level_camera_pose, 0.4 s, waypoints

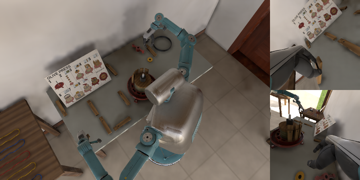R 124 1159 954, 13 94 -31, -93 0 -37, 20, tips 15 22 125, 15 71 125, 6 43 74. L -318 1262 244, 0 100 0, 61 0 -79, 13, tips 15 -27 124, 16 -66 126, 7 -44 67. Base. Camera 2107, 1 90 43, 100 -1 0
R531790488513594469407500463020t500500500i500500500m500500500 L420816311500600500561500421013t500500500i500500500m500500500 B500500500

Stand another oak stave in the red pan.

R531790489513594469407500463021 L421813311500600501561501421000t502490498i501510497m500499497 B500501500
